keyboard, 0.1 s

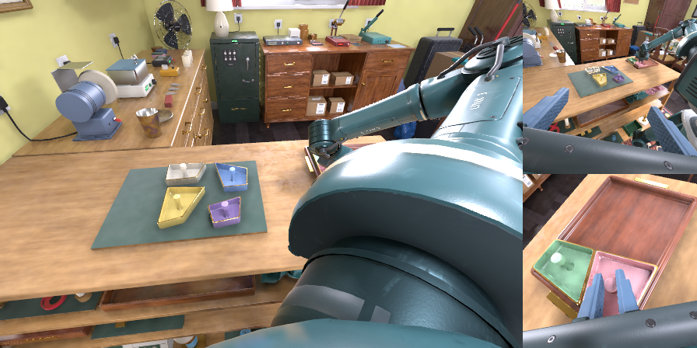R 235 432 576, 45 74 50, 74 1 -68, 17. L -434 127 -113, 42 28 86, 87 13 -47, 110. Base. Head -52 40. Camera 491, 0 64 77, 100 0 0

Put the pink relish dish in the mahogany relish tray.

R> z19
